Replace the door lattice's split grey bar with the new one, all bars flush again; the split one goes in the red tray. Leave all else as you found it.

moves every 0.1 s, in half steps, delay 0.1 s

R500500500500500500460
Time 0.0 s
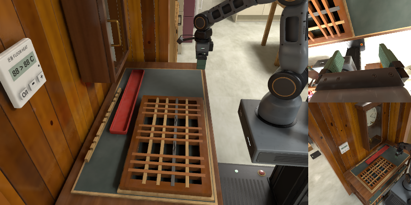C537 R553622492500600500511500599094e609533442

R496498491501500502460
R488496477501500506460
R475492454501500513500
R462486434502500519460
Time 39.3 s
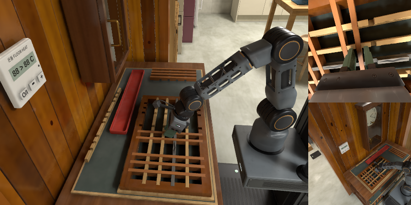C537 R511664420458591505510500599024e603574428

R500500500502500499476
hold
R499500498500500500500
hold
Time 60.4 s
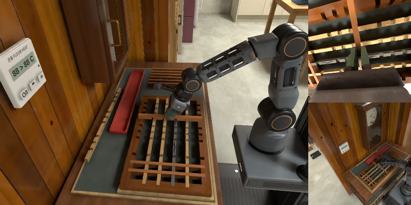C537 R513653438458591505511500599011e611572431

R510500612
R511500613
R511500613
R510500612
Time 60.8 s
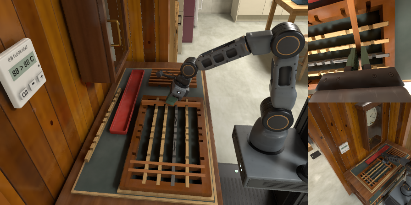C537 R515653462458591505511500599011e609573435

R510500612
R511500613
R511502613
R511506609
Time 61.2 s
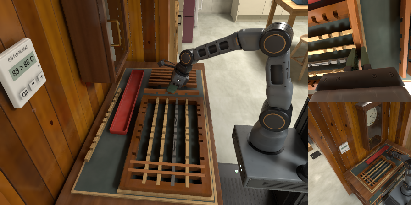C537 R518653486458591505511500599011e605574442

R509522601
R508538588
R504548555
R502548525
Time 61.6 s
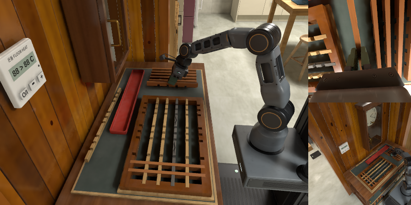C537 R520657507458591505511500599011e598578452

R501540506
R500528500500498500513
R499514498
hold
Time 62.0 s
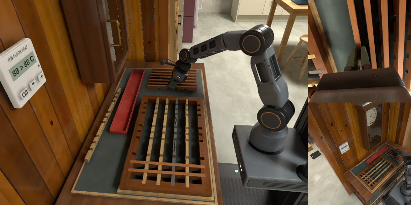C537 R520666510458591505510500599011e595581456

hold
hold
hold
R500484500
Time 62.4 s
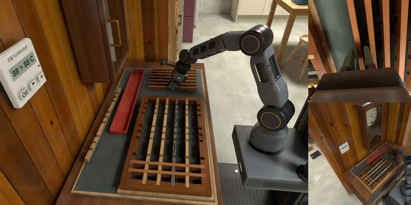C537 R520666510458591505510500599024e595581456

R500466496
R499450472
R496446445
R492460416
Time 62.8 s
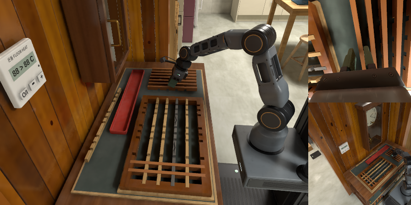C537 R520660508458591505510500599024e597579453

R490480397
R488494389500500500500
R488498387
R489500385500500500500
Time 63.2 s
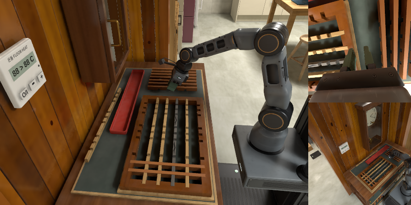C537 R518655488458591505510499599024e603575443

R489502385
R489500385
R488500387
R488500387
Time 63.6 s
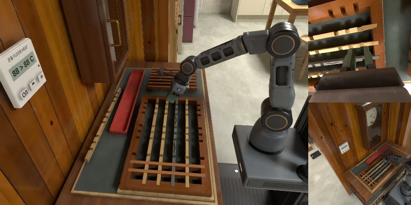C537 R515655464458591506511499599024e608573435

R489500385
R489500387
R489502387
R488502387
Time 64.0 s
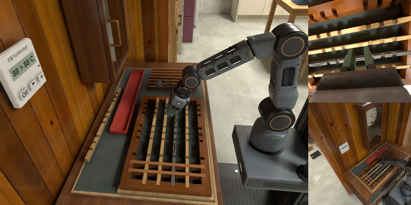C537 R513655440458591506510499599024e610572431

R487500386
R487500386
R488500387
R487500386
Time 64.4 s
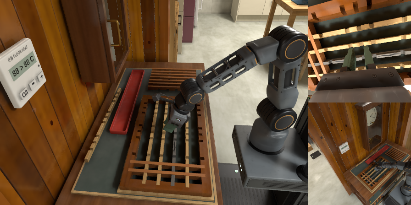C537 R510655416458591506510499599024e607573427

R488502387
R488506394
R490510402
R493514429
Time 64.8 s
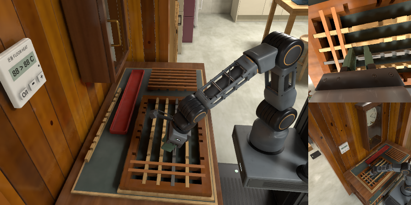C537 R508655392458591506510499599024e600575420

R496518456
R498512481
hold
hold
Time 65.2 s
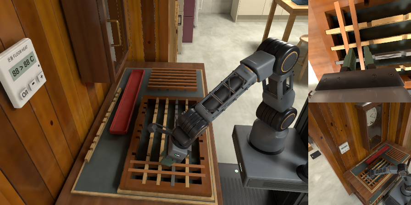C537 R507658381458591505510499599024e596578415

hold
R498512501
R498524501
R498530501
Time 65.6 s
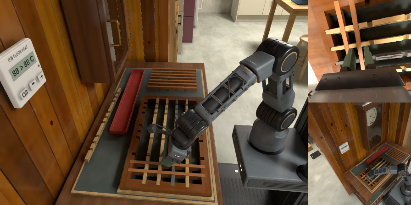C537 R507660381458591505510499599024e595578415

R501526502
R501516502
hold
R500500500
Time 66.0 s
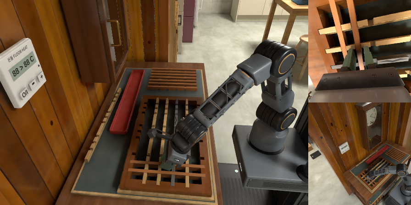C537 R507664381458591505510499599024e593579414

R500500500500500500476
hold
hold
hold
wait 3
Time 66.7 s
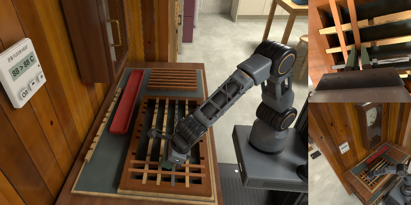C537 R507664381458591505510499599012e593579414

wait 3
R500492500
R500482500
R500472500
R500468500
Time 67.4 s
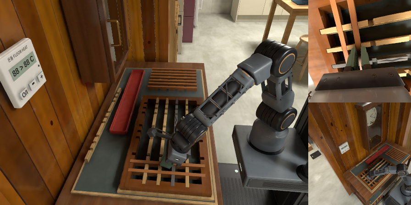C537 R507663381458591505510499599011e594579415

R500472500
R500478500
hold
hold
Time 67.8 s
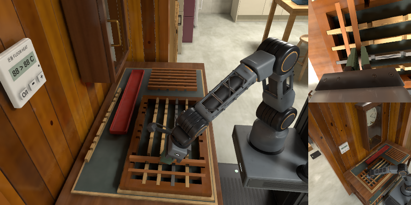C537 R507657381458591505510499599011e596578416

R500500500
hold
R501498502
R501490513
R502482530
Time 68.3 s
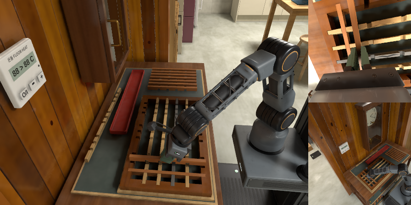C537 R507656382458591505510499599011e596577416

R505482561
R509488590
R513494608
R512498613
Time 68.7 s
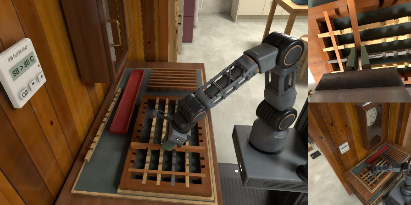C537 R508653396458591505510499599011e601575421

R511500615
R511500615
R512500613
R511498613
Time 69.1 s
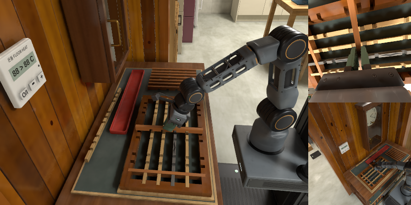C537 R511653420458591505510500599011e608573428

R511498613
R511500613
R511500613
R511500613
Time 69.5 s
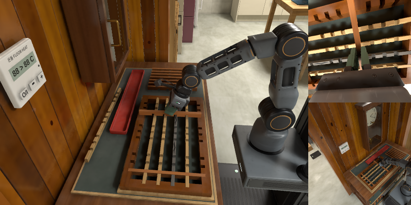C537 R513653444458591505510500599011e611572431

R511500613
R511500615
R511500615
R511500613
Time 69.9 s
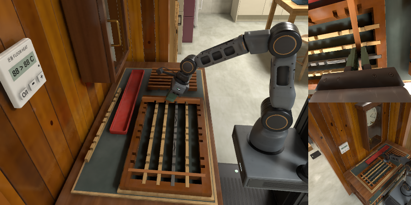C537 R516653468458591505510500599011e609573435

R511502613
R512506611
R510522603
R507538586
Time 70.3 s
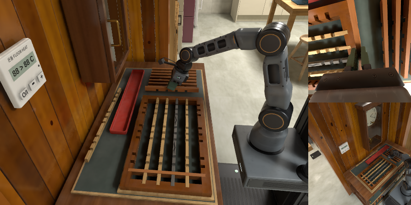C537 R518654492458591505510500599011e604575443

R505550557
R502550525
R501540506
R500526500500500500513
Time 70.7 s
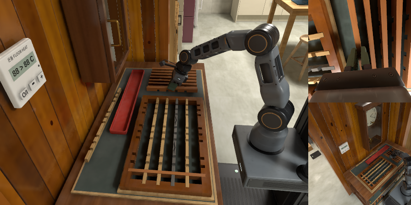C537 R519664502458591505510499599011e598578451

R500514500
hold
hold
hold
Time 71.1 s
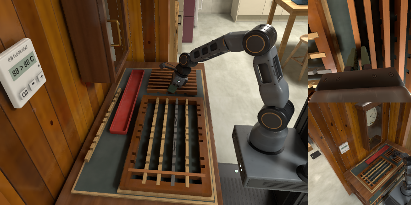C537 R519666502458591505510499599016e597579452

hold
hold
hold
R500484500
R499466494
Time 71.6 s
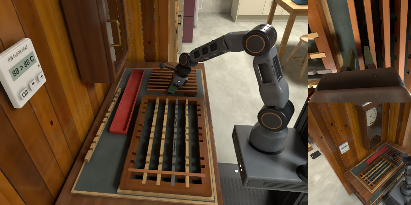C537 R519666502458591505510499599024e597579452

R499450472
R494446446
R492460416
R490480397
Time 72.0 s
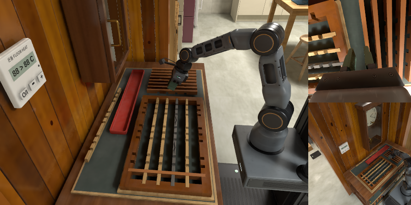C537 R518656494458591505510499599024e601576447

R488494389
R488498387
R489500385
R489500385
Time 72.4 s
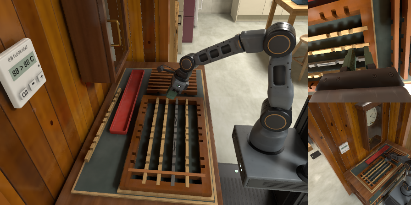C537 R516655471458591505510499599024e606573438

R489500385
R489502385
R488500387
R489500385
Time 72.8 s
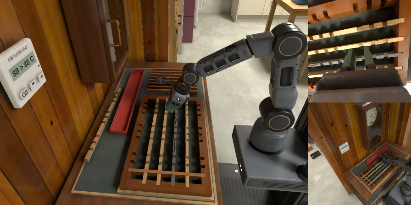C537 R513655446458591505510499599024e610572433

R489500385
R489500385
R488502387
R487500386
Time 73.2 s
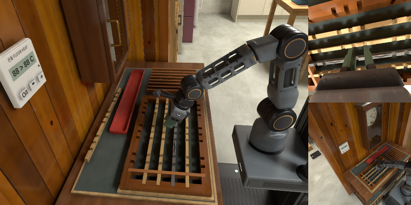C537 R511655422458591505510499599024e609573429

R486502384
R487500386
R487500386
R488500387
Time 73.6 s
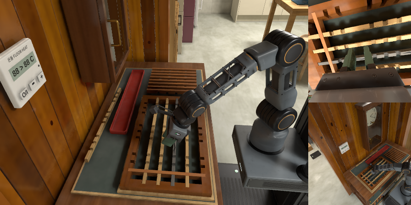C537 R508655398458591505510499599024e603574423

R488506394
R490510402
R493516429
R496518456
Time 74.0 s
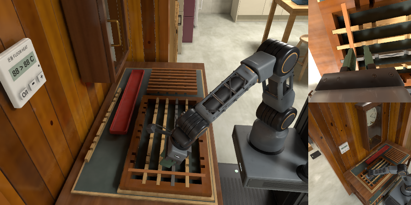C537 R506656376458591505510499599024e595578414

R498512481
R499504494
R500500500
hold
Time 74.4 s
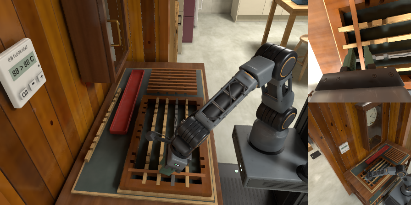C537 R506658372458591505510499599024e593580411

R501502502
R501510502
R498522501
R498528501
R498526501
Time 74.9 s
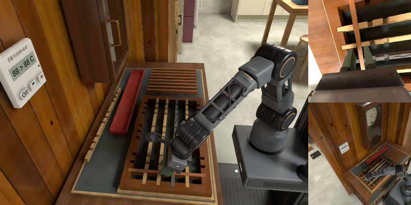C537 R506661372458591505510499599024e592580411

R501516502
hold
R500500500
R500498500500500500476
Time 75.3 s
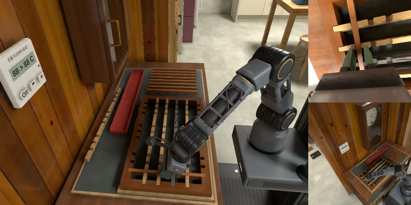C537 R505664372458591505510499599024e591581410

R500500500
hold
hold
hold
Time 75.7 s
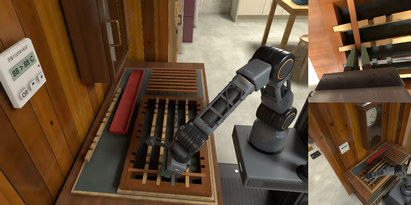C537 R505664372458591505510499599012e591581410

hold
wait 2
R500492500
R500482500
R500472500
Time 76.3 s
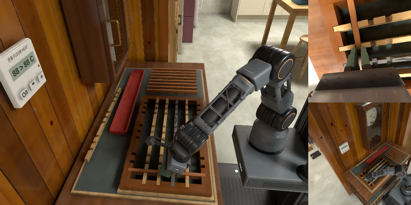C537 R505663372458591505510499599011e591581410

R500468500
R500472500
R500478500
hold
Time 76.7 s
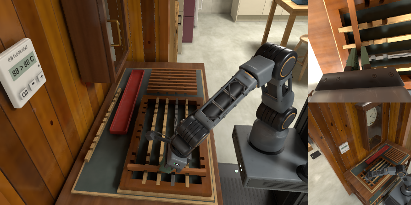C537 R506658372458591505510499599011e593580411

hold
hold
R501490513
R503482531
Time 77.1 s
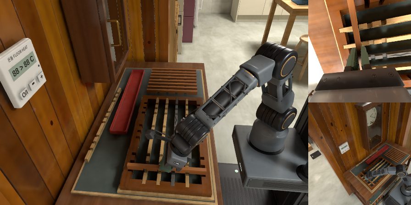C537 R505657372458591505510499599011e593580412

R506480563
R509488590
R511492609
R513498614
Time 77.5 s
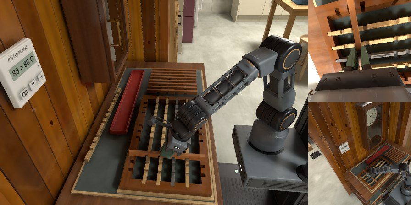C537 R507653387458591505510500599011e598576418

R512500613
R512500613
R511500613
R511500615
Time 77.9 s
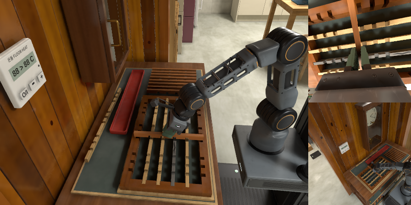C537 R510653411458591504510500599011e605573426

R511498615
R511498615
R511500615
R511500613
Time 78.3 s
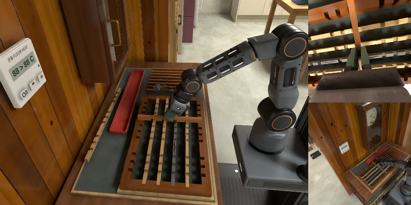C537 R512653436458591504510500600011e610572430

R511500613
R511500613
R511500613
R511500613
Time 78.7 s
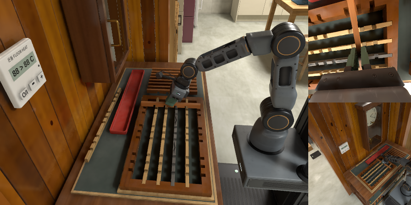C537 R515653460458591504510500599011e610572434

R511502613
R510506612
R510520603
R508538588
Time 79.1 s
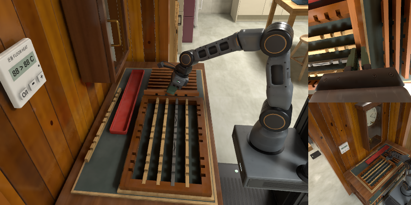C537 R517654483458591505510500599011e605574440

R504550559
R501552528
R501540506
R500526500500500500513
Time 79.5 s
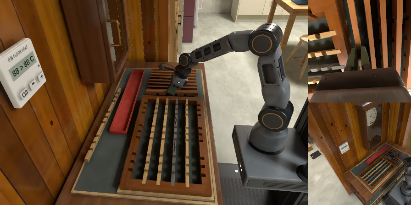C537 R518664494458591505510499599011e599577447

R499512498
R500504500
R500500500
hold
